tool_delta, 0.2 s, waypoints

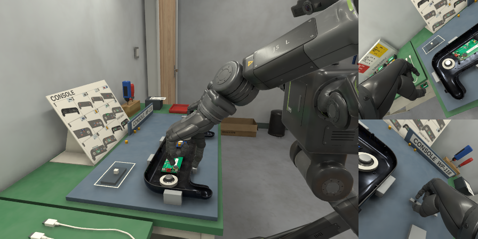R 83 388 1102, -3 100 1, -98 -3 18, 6, tips 15 32 124, 16 62 125, 6 44 75, -10 40 66, -21 39 59. L 13 261 454, 0 100 0, 98 0 -18, 25, tips 15 -19 125, 15 -74 126, 7 -44 74, -10 -40 66, -21 -39 60. Base. Camera 428, 0 32 95, 100 -1 0

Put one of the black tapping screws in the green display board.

R500500503500500500500t500500500i500500500m500500500r500500500l501500500 L500500500500500500501t500500500i500499500m500500500r500500499l500500500 B500500500
